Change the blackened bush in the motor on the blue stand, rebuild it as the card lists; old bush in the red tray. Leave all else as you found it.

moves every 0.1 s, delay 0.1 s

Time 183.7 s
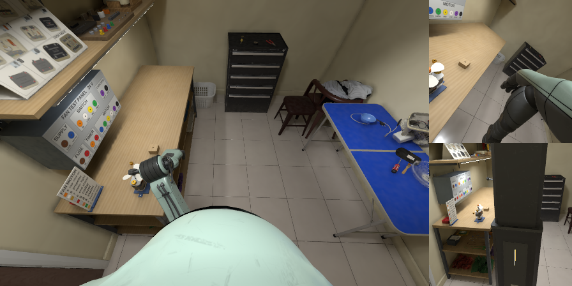C552 R456672346500600500507500600115t519487648i527625649m505626650r484626645e497668261 E505552

B515502557
B515502556
B515502555
B514502553
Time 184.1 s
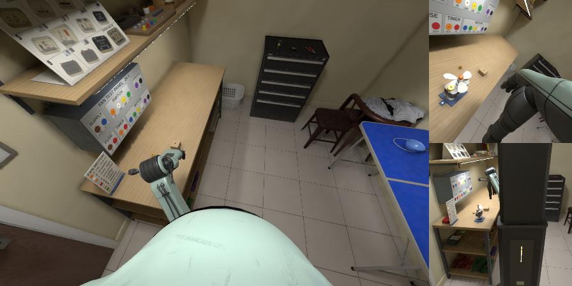C552 R457672346500600500507500600115t519487648i527625649m505626650r484626645e497668261 E505552

B514502551
B513502549
B512502546
R501500500 B512502544
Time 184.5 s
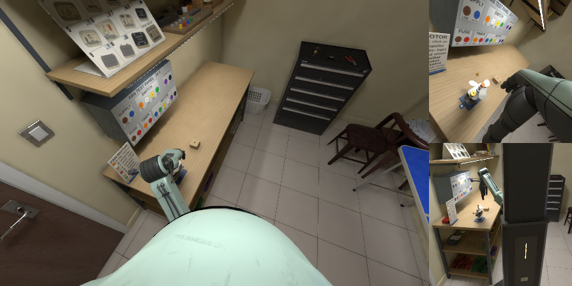C552 R457672346500600500507500600115t519487648i527625649m505626650r484626645e497668260 E505552

B512502542
B510502538
B509502535
B509502535
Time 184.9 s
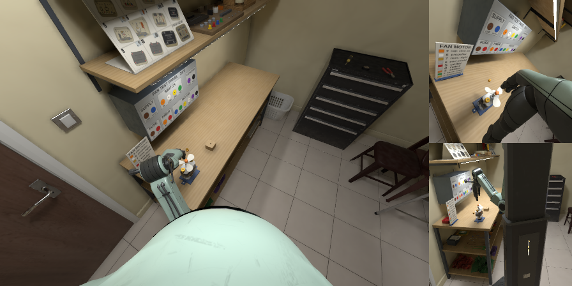C552 R457672346500600500507500600115t519487648i527625649m505626650r484626645e497668260 E505552

B509502532
B508502529
B507502527
B507502525
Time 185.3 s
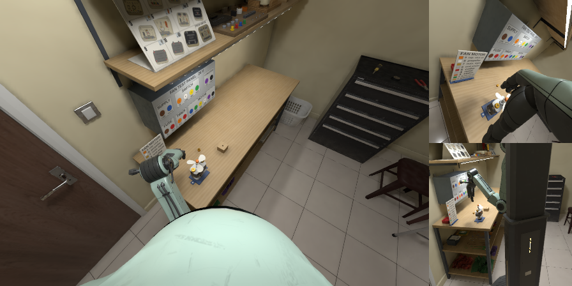C552 R457672346500600500507500600115t519487648i527625649m505626650r484626645e497668260 E505552

B506502523
B505502519
B505502517
R501499500 B504502515
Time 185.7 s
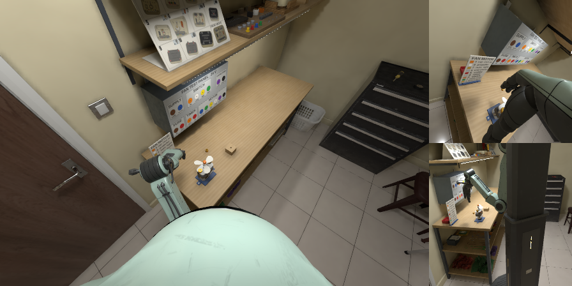C552 R457672346500600500507500600115t519487648i527625649m505626650r484626645e498668260 E505552

B503502512
B502502510
B502502507
hold
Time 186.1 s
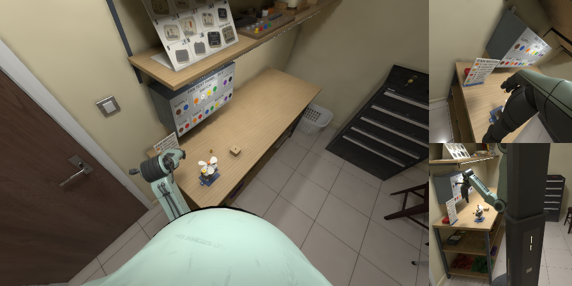C552 R457672346500600500507500600115t519487648i527625649m505626650r484626645e498668260 E505552

hold
B500500500
Ri499500500m500497500
Ri497500500m500477497r500485501
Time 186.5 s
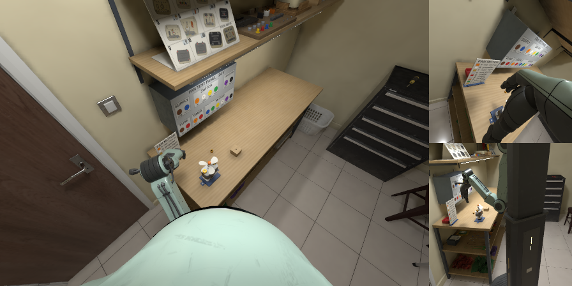C552 R457672346500600500507500600115t519487648i527625649m505626650r484626645e498668260 E505552

Ri495500500m501444479r500454492
Ri494500499m502435451r502428461
Rm502456447r503441442
Rm502484464r503472449
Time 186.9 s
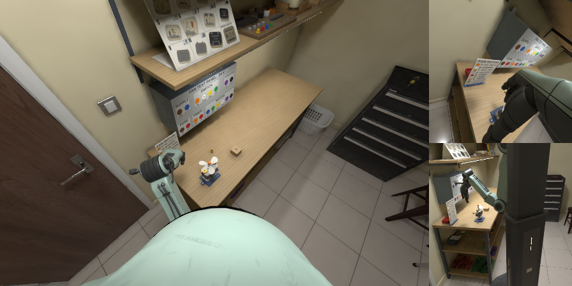C552 R457671346500600500507500600085t519487647i521622650m507560614r485561622e498668260 E505552

Rm501497486
Rm500499495r500499491
Rt500501500i499501500r500501495
R505501505500499500500t500504501i499497500m500500499
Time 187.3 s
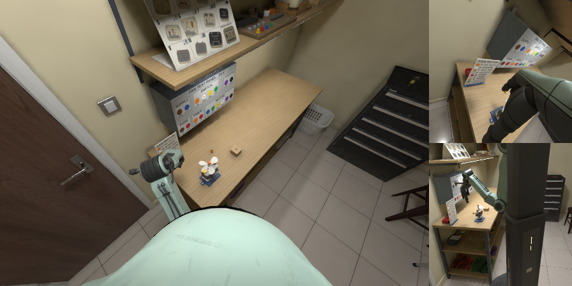C552 R457671346500600500507500600080t520487648i520620650m508553590r487547583e498668260 E505552

R512502511500497500500t500507501i500494500
R521504520500493500500t500509501i500491500
R528505527500489500500t500510501i500491500
R531506530500486500500t500510500i500490500
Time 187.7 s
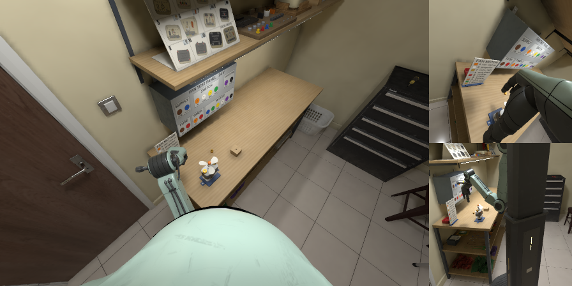C552 R464673352500600499499501600067t520496649i520612650m508553590r487549580e500668262 E505552

R530505529501484500500t500511500i500490500
R529505528501484500500t500510500i500489500
R528505527501484500500t500510500i500489500
R529505527501484500500t500510500i500496500
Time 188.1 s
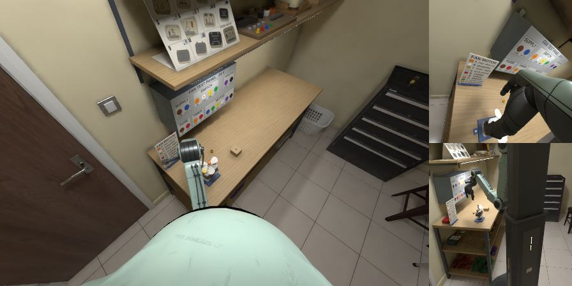C552 R477675365500600499475501597048t520509649i520598650m508553590r487549580e503666269 E505552

R530506528500484500500t500509500i500496500
R530506529500486500500t500505499i501492499m500500499r500500499
R529505528501488500500t500498500i500499500m500499500
R523504522501491500500t499500500i499501500m500500501
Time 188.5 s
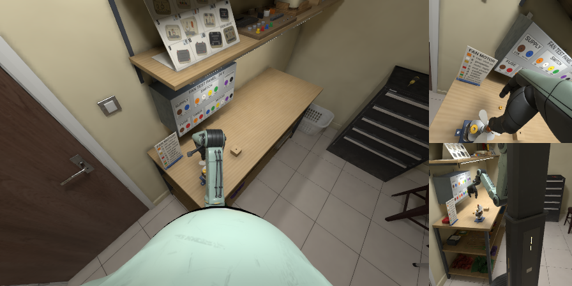C552 R490678378500600499453501588034t520518649i520590650m508553589r487549580e508663281 E505552

R516503515500495500500t499501500i499503500m500500501
R508501508t500503500r500500501
hold
hold
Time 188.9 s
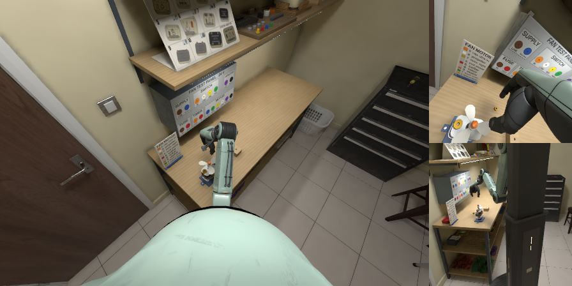C552 R496679384500600499447500585035t519519649i519593650m508552590r487548580e510661285 E505552

hold
hold
R501506496501497500500t500502500i500498500
R502513491501494500500t500506500i500494500
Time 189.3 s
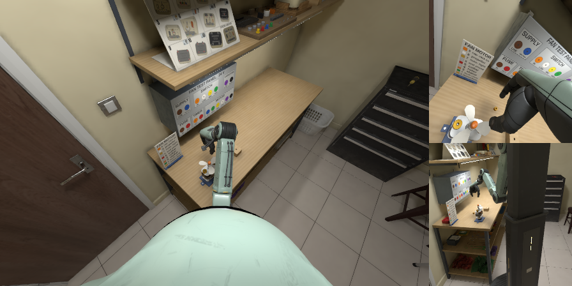C552 R496679384500600500447500585034t519519649i519593650m508552590r487549580e510662284 E505552

R502517487500491500500t500509500i500491500
R503518485500488500500t500511500i501489500
R503519485500487500500t500504499i500496499m500500499r500500499
R502518486500488500500t501517496i502483496m500500497r500500497
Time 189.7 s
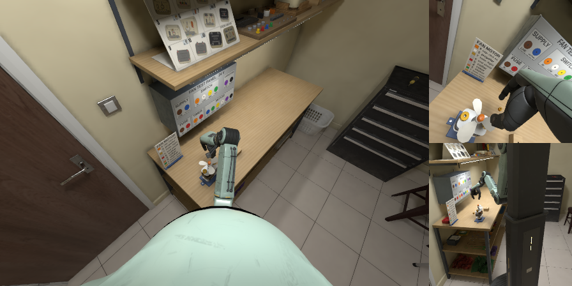C552 R497687378500600501434500575019t519529649i520583650m508552590r487549580e511664279 E505552

R502514489500491500500t500501500i500499500m500501500r500500499
R501511492500495500500t500500501i500500501m500500501r500500501
R501506495500498500500t500505499i500495499m500500501r500500501
Rt503524492i504476492m500500496r500500497
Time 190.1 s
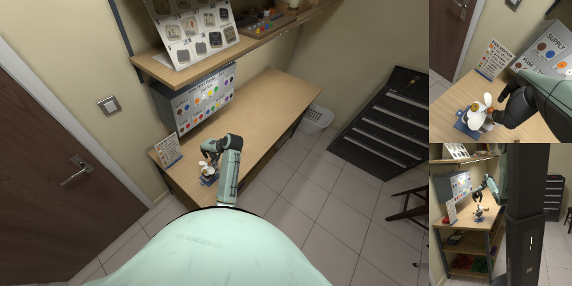C552 R497693374500600501426499567013t520533648i521579649m508553589r487549579e511664276 E505552

R500500500t500499501i500503501m500500501r500500501
Rt499490503i498511504m500500502r500500501
Rm500500502
R500504501499500500500i499504501
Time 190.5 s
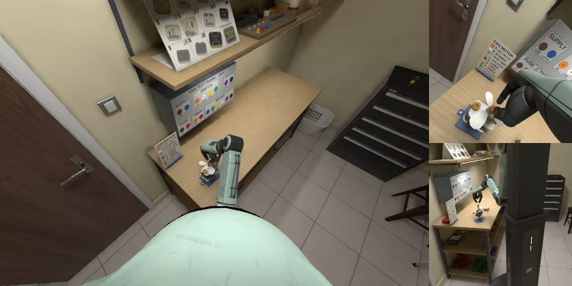C552 R498693373500600501426499567010t520536648i521577650m508553590r487548579e511665276 E505552

R500509502
R500513502
R500515500
R500513499
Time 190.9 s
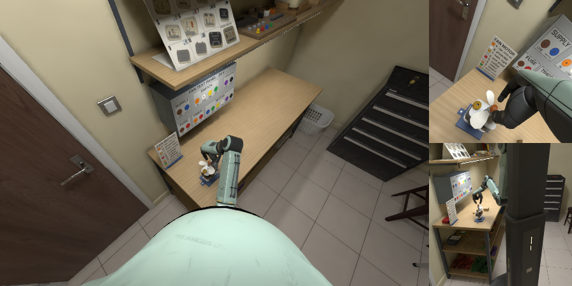C552 R498698374500600500426500567014t519533649i520579650m508553589r487549579e511665276 E505552

R500508500
R500504500
hold
hold
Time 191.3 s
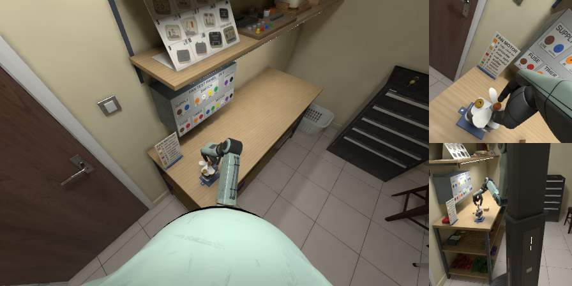C552 R498701374500600500426500567014t519533649i520579650m508553589r487549579e511665275 E505552

hold
Rt500504500i500496500
Rt500506500i501494500
hold
Rt500505500i501494500
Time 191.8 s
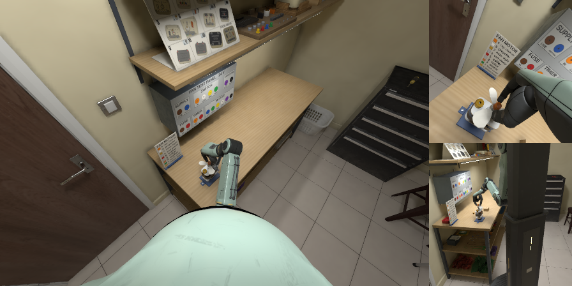C552 R498701374500600500426500567007t520537649i521574650m508553589r487549579e511665275 E505552

Rt500501500i500498500
Rt501511496i502488496m500500499r500500499
Rt502523492i504477491m500500496r500500496
Rt503531487i505470486
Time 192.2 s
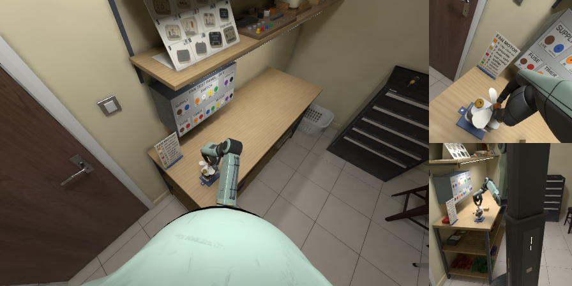C552 R498701374500600500426500567004t519540648i522572650m508553588r487549578e511665275 E505552

Rt504530488m500500496r500500496
Ri504470486m500500496r500500497
R500498500m500500496r500500497
R500496500m500500496r500501497
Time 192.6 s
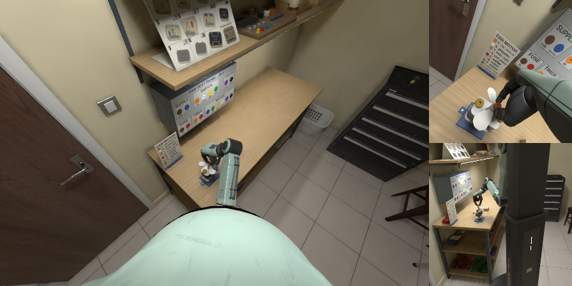C552 R498701374500600500426500567002t518541648i523571650m508553582r487549573e511665275 E505552

R500494500
R500493500t506530488i505471487m500500496r500501497
R500493500
R500495500t506530488m500501497r500501497
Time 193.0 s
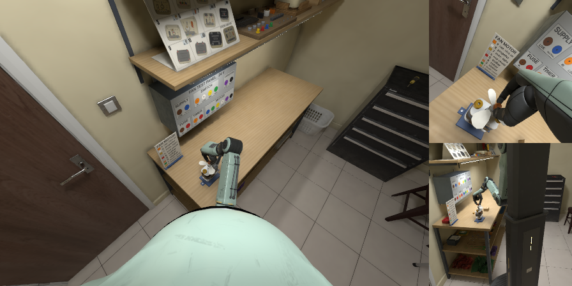C552 R497698374500600500426500567003t519540648i521571650m508553578r487550570e511665276 E505552

R500496500
hold
Rm500500499r500501499
hold
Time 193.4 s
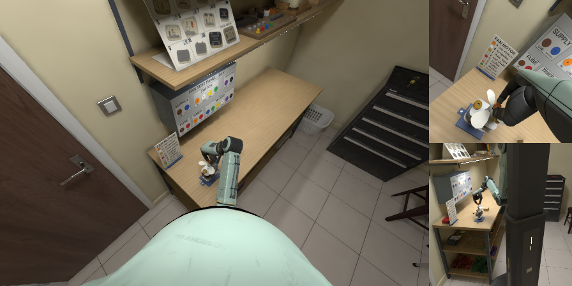C552 R498697374500600500426500567003t520540648i521571650m508554576r487551568e511665276 E505552

hold
R499492500t503525491i504476491
R495485498t503522493i503480493
R483489492t503519494i503482494
R469498486t503517494i503484494
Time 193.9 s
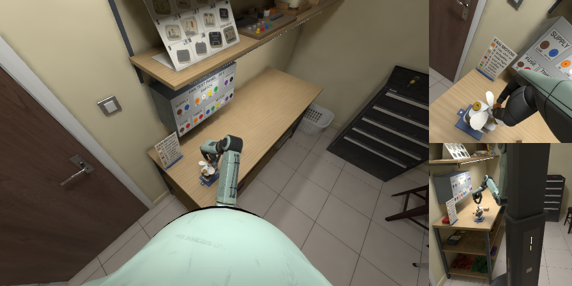C552 R496693373500600500426500567004t520540648i521571650m508554576r487551567e510665275 E505552

R462508483t502516495i502485495
R460517483t502515495i502486495
R462527483t501514496i502487496
R466532485
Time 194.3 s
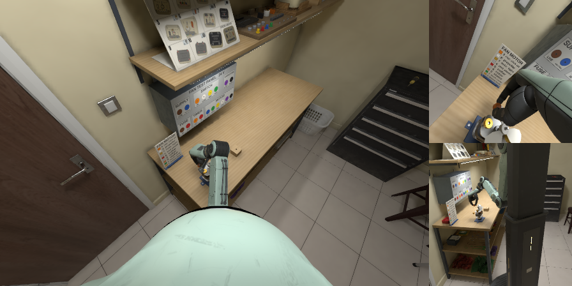C552 R479698366500600500426500567004t521539648i521571650m508554576r487551567e506667266 E505552

R471537487i502488496
R475541489
R480544491t501514496
R485546493
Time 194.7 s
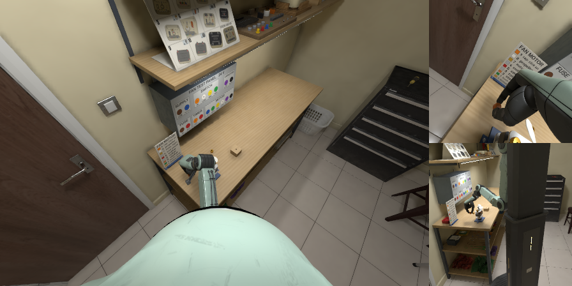C552 R467715360501600499426501567004t520539649i521571650m508554576r487551567e505668259 E505552

R491546495
R495543497
R498535499
R500525500
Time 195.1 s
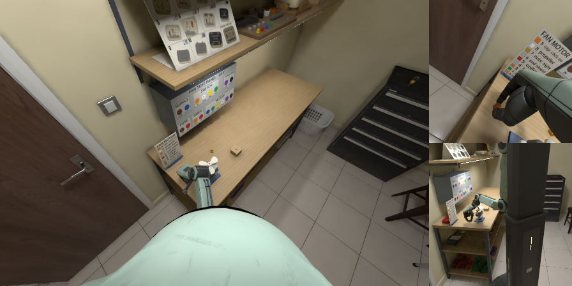C552 R463735358500600499426501567004t520539649i521571650m508554576r487551567e505668258 E505552

R501516501
R500510501
R500504500
hold
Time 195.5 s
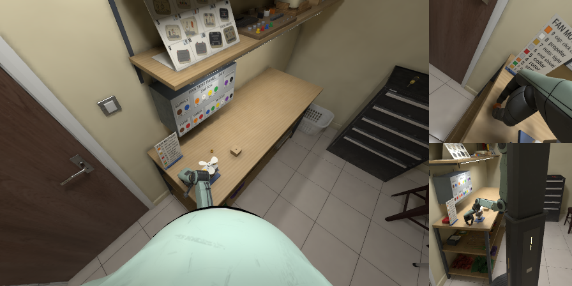C552 R463741358500600500426500567004t520539649i521571650m508554576r487551567e505668259 E505552

hold
hold
R500500500500499500500t501510497i501492497
Rt500503499i500497499
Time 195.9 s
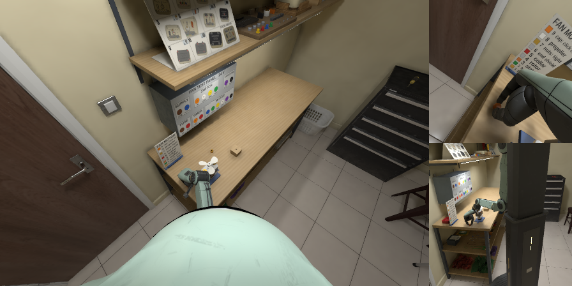C552 R463741358500600500425500567004t520539649i521571650m508554576r487551567e505668259 E505552

Rt500499500i500501500
hold
Rt500499500
Ri500501500
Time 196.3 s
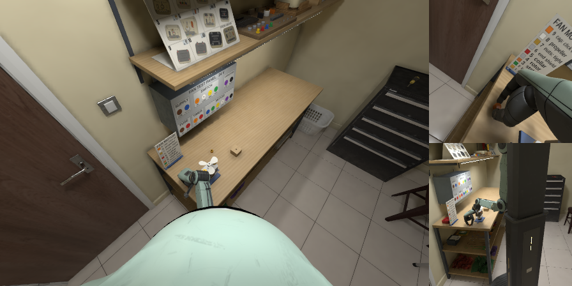C552 R463741358500600500425500566007t520537649i521573650m508554576r487551567e505668259 E505552

Rt500497500i499503500
R500499500t500493500i499508500m500499503r500499503
R500491500t500494500m500500505r500499506
R501481500t500497500m500497507r500499506
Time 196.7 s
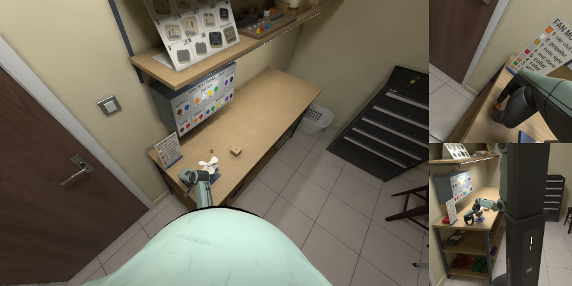C552 R463740358500600500425500566016t520531649i520580650m508553578r487551570e505668258 E505552

R503468501500499500500m500499508r500499507
R506459503m500500505r500499506
R511456505500499500500m500502504r500498505
R516456508m500500503r500499503
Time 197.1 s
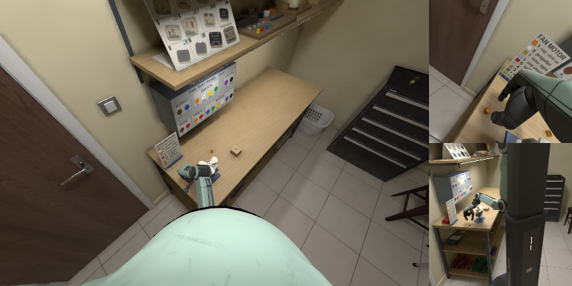C552 R465723359500600501424499565017t520531649i520581650m508552586r487549578e505668258 E505552

R521458511499498500500m500500503
R525461512m499500503
R529464513499498500500
R531466515499497499500
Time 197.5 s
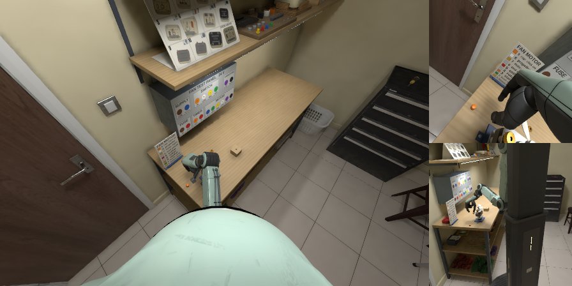C552 R476706364499600500423499564017t520531649i520581650m508552589r487548580e506667265 E505552

R534470516
R536474517500498500500
R536480517500497500500
R533489515499497499500
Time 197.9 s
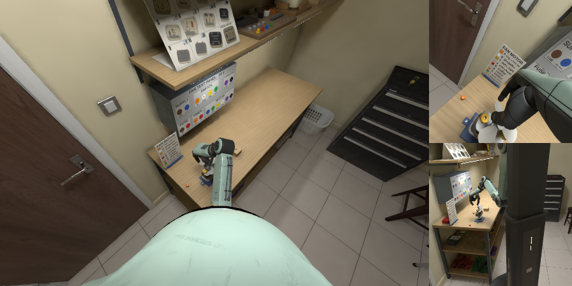C552 R491694372500600501420499560017t520531649i520581650m508552590r487548580e510665276 E505552

R523500510
R512507506500499500500
R504506502
hold
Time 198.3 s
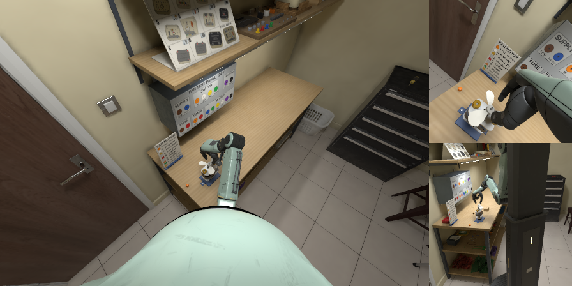C552 R498695375500600500419500559017t520531649i520581650m508552590r487548580e513663280 E505552

hold
hold
R500506501
R499513501500499500500
